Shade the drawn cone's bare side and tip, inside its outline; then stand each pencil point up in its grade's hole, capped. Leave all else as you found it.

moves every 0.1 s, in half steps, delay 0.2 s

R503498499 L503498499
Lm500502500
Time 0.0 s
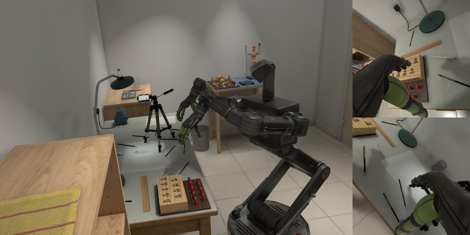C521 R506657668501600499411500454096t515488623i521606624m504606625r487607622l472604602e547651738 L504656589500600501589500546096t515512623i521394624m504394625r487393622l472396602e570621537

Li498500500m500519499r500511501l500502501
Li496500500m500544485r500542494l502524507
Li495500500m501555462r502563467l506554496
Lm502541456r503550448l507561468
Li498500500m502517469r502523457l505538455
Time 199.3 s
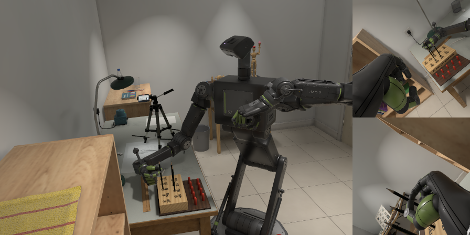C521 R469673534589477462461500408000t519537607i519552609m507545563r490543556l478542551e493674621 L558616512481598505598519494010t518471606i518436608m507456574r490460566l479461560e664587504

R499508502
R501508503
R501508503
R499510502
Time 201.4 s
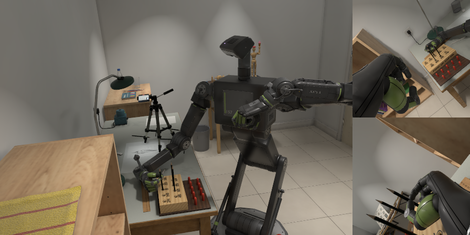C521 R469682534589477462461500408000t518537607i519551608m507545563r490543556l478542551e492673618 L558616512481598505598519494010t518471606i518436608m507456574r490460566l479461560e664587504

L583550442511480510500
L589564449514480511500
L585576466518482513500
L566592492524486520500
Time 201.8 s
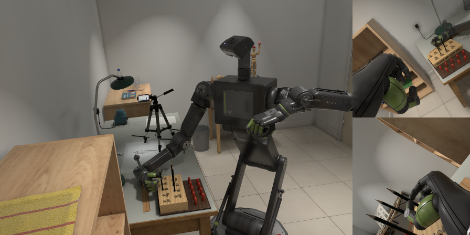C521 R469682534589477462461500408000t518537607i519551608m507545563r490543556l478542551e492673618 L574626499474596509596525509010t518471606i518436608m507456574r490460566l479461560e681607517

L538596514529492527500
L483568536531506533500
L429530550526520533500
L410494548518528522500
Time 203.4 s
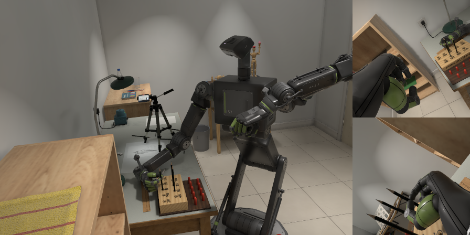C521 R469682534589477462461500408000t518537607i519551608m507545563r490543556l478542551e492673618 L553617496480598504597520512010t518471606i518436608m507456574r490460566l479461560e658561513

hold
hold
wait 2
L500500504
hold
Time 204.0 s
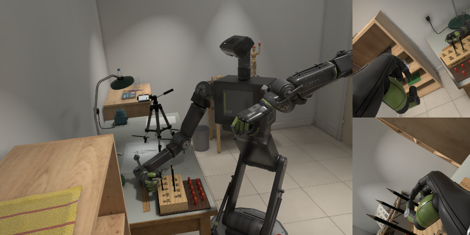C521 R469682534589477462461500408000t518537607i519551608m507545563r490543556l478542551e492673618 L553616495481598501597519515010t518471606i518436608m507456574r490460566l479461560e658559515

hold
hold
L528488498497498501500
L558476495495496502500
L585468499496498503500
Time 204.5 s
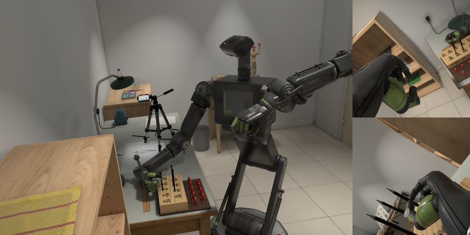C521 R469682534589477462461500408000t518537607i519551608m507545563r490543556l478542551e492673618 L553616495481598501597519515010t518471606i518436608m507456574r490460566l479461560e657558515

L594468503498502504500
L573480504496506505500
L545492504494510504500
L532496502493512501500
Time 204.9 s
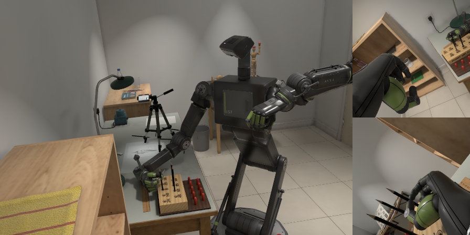C521 R469682534589477462461500408000t518537607i519552608m507545563r490543556l478542551e492673618 L571610494477597498596523515010t518471606i518436608m507456574r490460566l479461560e677576521

L532496502491512500500
L535496501492510503500e512604479
L525496499488516503500e487630454
Re501502498 L505494489479524501500e462612442
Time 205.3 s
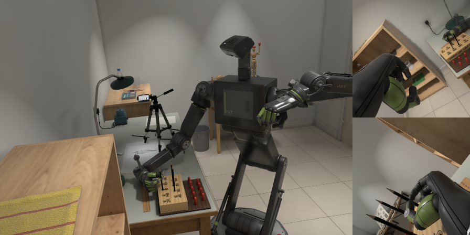C521 R469682534589477462461500408000t518537607i519551608m507545563r490543556l478542551e492673618 L579609494475597494597525506010t518471606i518436608m507456574r490460566l479461560e682594519

L492494480477526502500e452580448
L479490483479524501500e448556451
R498498504e498500504 L478492490485516499500e454534462
hold
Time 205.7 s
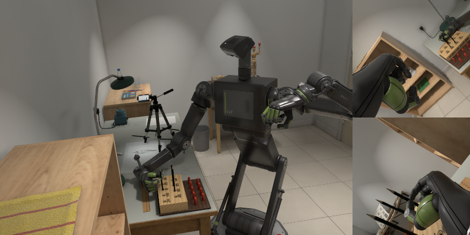C521 R469682534590477462461500408000t518537607i519551608m507545563r490543556l478542551e492673618 L579608490470594485595528485010t518471606i518436608m507456574r490460566l479461560e672613508

L498494504
L500498504500500500500
hold
hold
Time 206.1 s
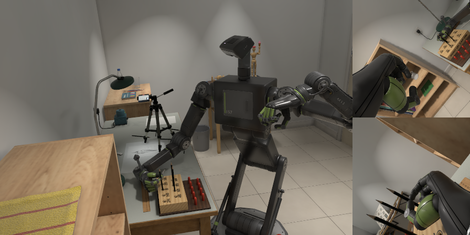C521 R469682534589477462461500408000t518537607i519552608m507545563r490543556l478542551e492673618 L576607489470593481594527479010t518471606i518436608m507456574r490460566l479461560e669615505

hold
Rt499510494i502491494 L501498503
Rt500504498i501496498
Rt500499500i500501500
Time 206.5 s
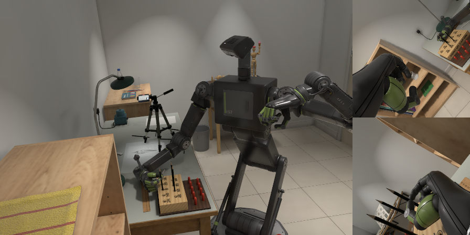C521 R469682534589477462461500408000t518537607i519552608m507545563r490543556l478542551e492673618 L576607489469593482594527479010t518471606i518436608m507456574r490460566l479461560e669615505

Rt500497500i499503500
Rt500495500i499505500
Rt500490501i499513500m500500502r500500503l500500502
Rt500495500i499510499m500498507r500499504l501498505
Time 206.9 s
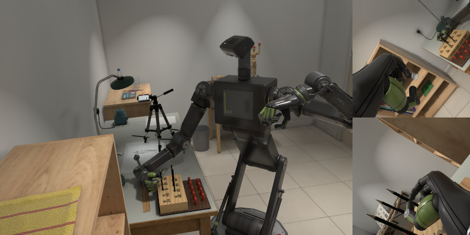C521 R469682534589477462461500408000t518535607i519553609m507545563r490543556l478542551e492673618 L576607489469593482594527479010t518471606i518436608m507456574r490460566l479461560e669615505

Rm499499508r501497505l500499503
R498496504m499499507r500498505l501498505
R484478515501506503500m500500505r500501503
R469454527504510506500m500500502r500501503
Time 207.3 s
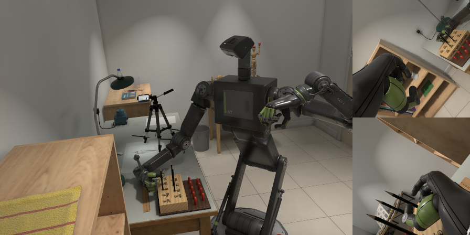C521 R469682534589477462461500408010t518529607i518564608m507543569r490541560l478540555e492673618 L576607489469593482594527479010t518471606i518436608m507456574r490460566l479461560e669615505

R480448541508516511500m500500502r500500502l500500502
R503452550511522514500
R518454555513526515500r500499501
R526454566515526516500r500499501
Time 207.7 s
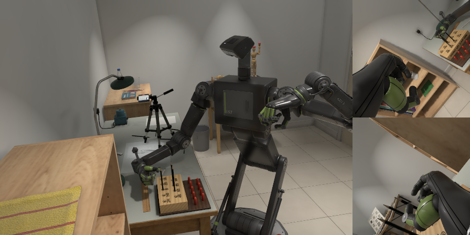C521 R465674540586484452452502412010t518529607i518565608m506543574r490541565l479539559e495676632 L576607489469593482594527479010t518471606i518436608m507456574r490460566l479461560e669615505

R537460584517528519500
R546466602518530522500
R549472615518526522500
R545482619517522519500
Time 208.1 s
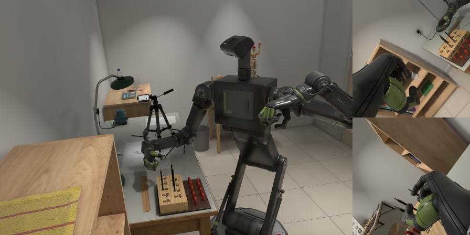C521 R470666556574503433433504426010t518529607i518565608m506543574r490540566l478539559e508677659 L576607489469593482594527479010t518471606i518436608m507456574r490460566l479461560e669615505

R539490621517518519500
R537496622516516517500
R533502620515514514500
R530504621515512514500
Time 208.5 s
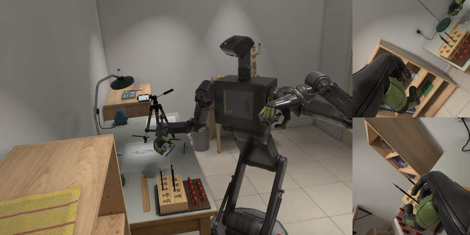C521 R477664579561522424421503438010t518529607i518565608m506543574r490540566l478539559e523671678 L577607489469593481594527479010t518471606i518436608m507456574r490460566l479461560e669615505

R528506622515512514500
R528508622516512512500
R526508621514510511500
R524510620514510513500
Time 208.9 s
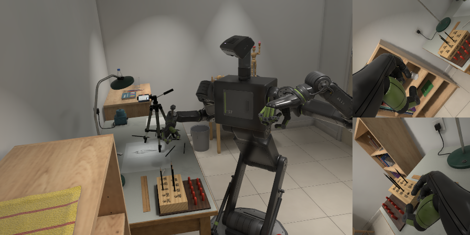C521 R485665609546541421413502450010t518529607i518565608m506543574r490540566l478539559e552656691 L577607489469593481594527479010t518471606i518436608m507456574r490460566l479461560e669615505

R522510621514512513500e576488470
R522510624514512511500e562512454
R523510622514510511500e548504465
R524512620514510511500
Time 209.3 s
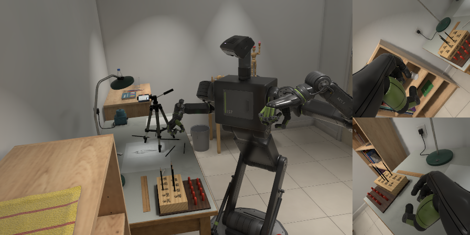C521 R490667636534555424409499459010t518529607i518565608m506543574r490540566l478539559e569652686 L577607489469593481594527479010t518471606i518436608m507456574r490460566l479461560e669615505

R523512622513512511500
R522510621513512511500e520488496
R521510623514512511500e499520484
R521510623514512513500e477546478
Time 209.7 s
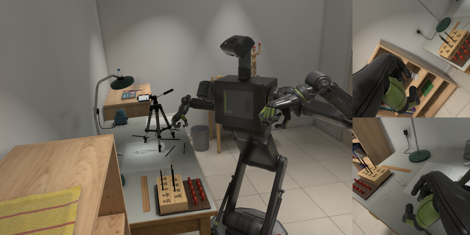C521 R495670660524565427406496466010t518529607i518565608m506543574r490540566l478539559e575649684 L577607489469593481594527479010t518471606i518436608m507456574r490460566l479461560e669615505

R519510622514512513500e459552485
R515512621516512512500e446546496
R512514619517512510500e453518515
R504518617517510510500e465490532
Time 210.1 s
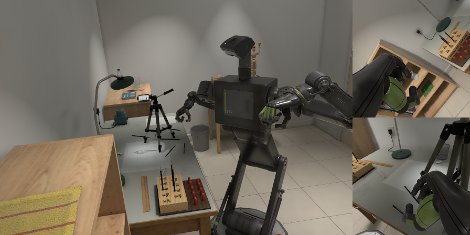C521 R500672687510574434404491475010t518529607i518565608m506543574r490540566l478539559e571655681 L577607489469593481594527479010t518471606i518436608m507456574r490460566l479461560e669615505

R493522616521508512500
R476526610525506512500
R448534595531502510500e439486539
R422542569532498507500e430496531
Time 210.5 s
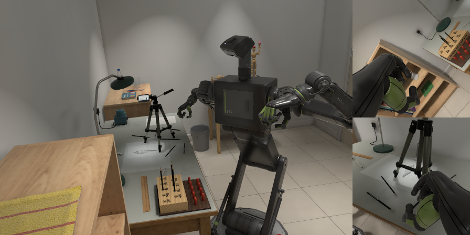C521 R501676717497585447403485482010t518529607i518565608m506543574r490540566l478539559e560653690 L577607489469593481594527479010t518471606i518436608m507456574r490460566l479461560e669615505

R400548536532492502500
R393548506532488498500
R400542485526486497500
R416532477521488497500
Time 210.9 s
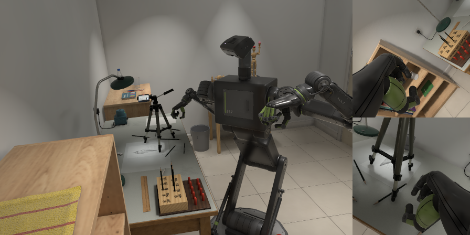C521 R484685731496595468404487475010t518529607i518565608m506543574r490540566l478539559e546653696 L577607489469593481594527479010t518471606i518436608m507456574r490460566l479461560e669615505

R435524478515490496500
R456516481510492498500
R478508490
R494500495502500501500
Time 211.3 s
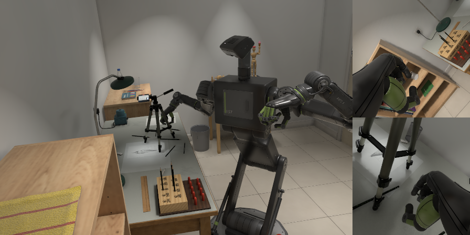C521 R467692729501598481406494466010t518529607i518565608m506543574r490540566l478539559e537654696 L577607489469593481594527479010t518471606i518436608m507456574r490460566l479461560e669615505

hold
hold
hold
hold
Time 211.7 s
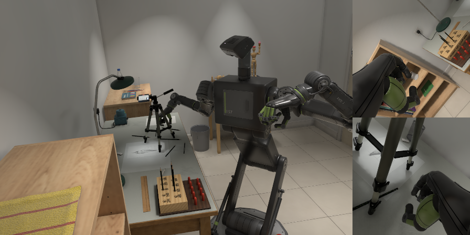C521 R466693728501598483406495465010t518529607i518565608m506543574r490540566l478539559e537654696 L577607489469593481594527479010t518471606i518436608m507456574r490460566l479461560e669615505

R497500496
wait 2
R499498497
B496497502
B488491508
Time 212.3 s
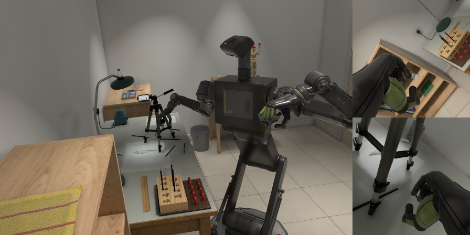C521 R465693728501598482406495465010t518529607i518565608m506543574r490540566l478539559e537654696 L577607489469593481594527479010t518471606i518436608m507456574r490460566l479461560e669615505

B477482515
B468474521
B460468526
B455464530
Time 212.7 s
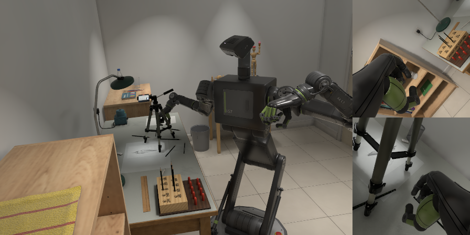C521 R462692731501599483408495462010t518529607i518565608m506543574r490540566l478539559e533654705 L580608496470594481595527482010t518471606i518436608m507456574r490460566l479461560e673615520

B452462531
B453462531
B456464529
B462469526
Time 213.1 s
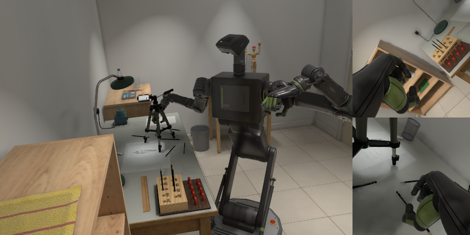C521 R450693747503598483411495454010t518529607i518565608m506543574r490540566l478539559e523654726 L589607524472593478596527491010t518471606i518436608m507456574r490460566l479461560e680615555

B468475521
B477482515
B488490508
hold
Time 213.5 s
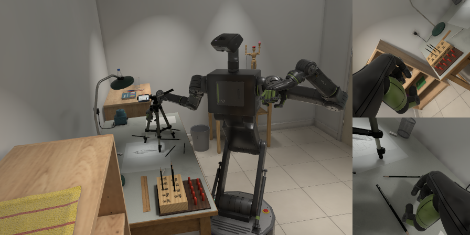C521 R439693757504598483415495448010t518529607i518565608m506543574r490540566l478539559e516654738 L594606544474593476596527497010t518471606i518436608m507456574r490460566l479461560e682615575

hold
hold
hold
hold
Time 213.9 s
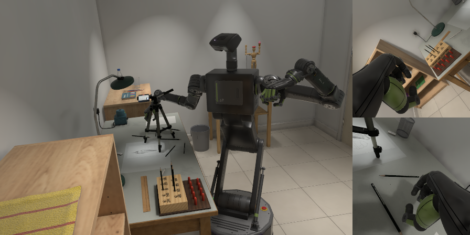C521 R438693757505598483416495447010t518529607i518565608m506543574r490540566l478539559e514655741 L595607546474593476596527499010t518471606i518436608m507456574r490460566l479461560e682615581

hold
hold
hold
hold
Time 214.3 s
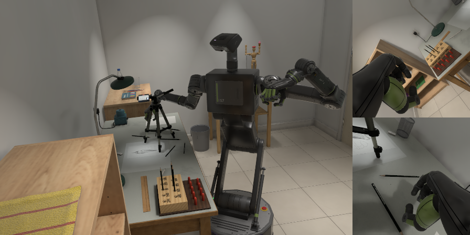C521 R438693758505598483415495447010t518529607i518565608m506543574r490540566l478539559e514654741 L595607548474593475596527499010t518471606i518436608m507456574r490460566l479461560e682615581

hold
R486506469500484500500
R470512437500466500500
R455518409502452501500
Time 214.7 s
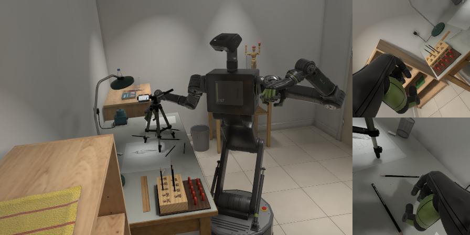C521 R438693757505598483416495446010t518529607i518565608m506543574r490540566l478539559e513655741 L595607547474593476596527499010t518471606i518436608m507456574r490460566l479461560e682615581

R450522396502444501500
R451524399502444501500
R458528416500452500500
R473536445500470500500
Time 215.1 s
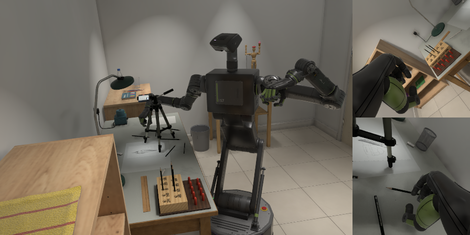C521 R429697740510599486438495422010t518529607i518565608m506543574r490540566l478539559e502655738 L595607547474593476596527499010t518471606i518436608m507456574r490460566l479461560e682615581

R487538472500486500500
R496524489
hold
hold
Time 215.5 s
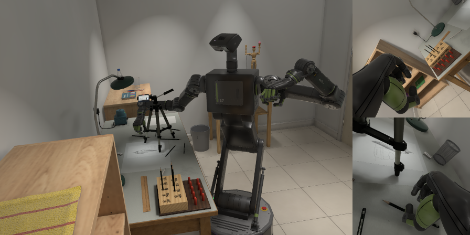C521 R422706727514598489460495408010t518529607i518565608m506543574r490540566l478539559e490655733 L595607547474593476596527499010t518471606i518436608m507456574r490460566l479461560e682615581

R501498498
R503500499
R506504501
R512506503
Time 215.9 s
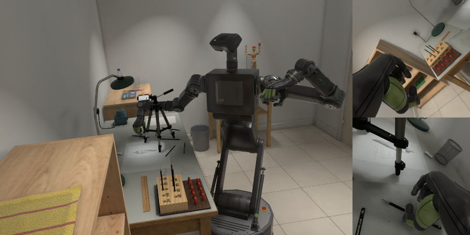C521 R422706727513598489460495409010t518529607i518565608m506543574r490540566l478539559e491655733 L595607547474593476596527499010t518471606i518436608m507456574r490460566l479461560e682615581

R514508502
R516508503
R515510505502500501500
R513508504
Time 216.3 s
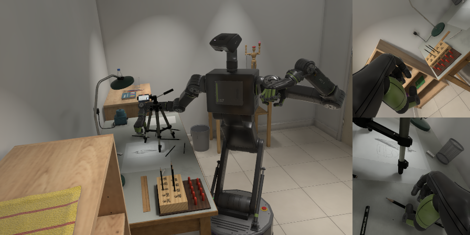C521 R425708728513598489460495409010t518529607i518565608m506543574r490540566l478539559e493656733 L595607547474593475596527499010t518471606i518436608m507456574r490460566l479461560e682615581

hold
R503500499
hold
hold
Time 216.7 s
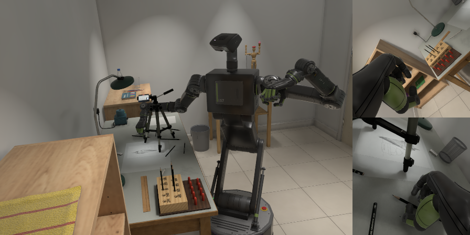C521 R427710729513599489460495409010t518529607i518565608m506543574r490540566l478539559e495657733 L595607547474593475596527499010t518471606i518436608m507456574r490460566l479461560e682615581

R500500500
R500504500498500499500
R499508497
R499510497
R500508500
R501508498
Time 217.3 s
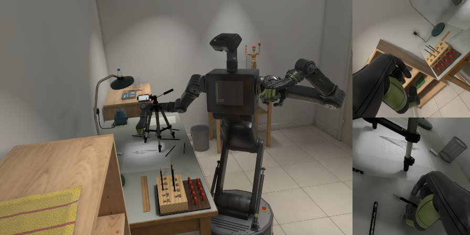C521 R427711729513598488460495409010t518529607i518565608m506543574r490540566l478539559e494657733 L595607547474593476596527499010t518471606i518436608m507456574r490460566l479461560e682615581

R499508497
R501510498
R500508500
R501498498
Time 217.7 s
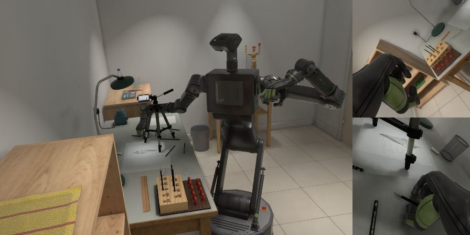C521 R427713729513598488460495409010t518529607i518565608m506543574r490540566l478539559e494657733 L595607547474593476596527499010t518471606i518436608m507456574r490460566l479461560e682615581

Rt499500501
hold
hold
hold
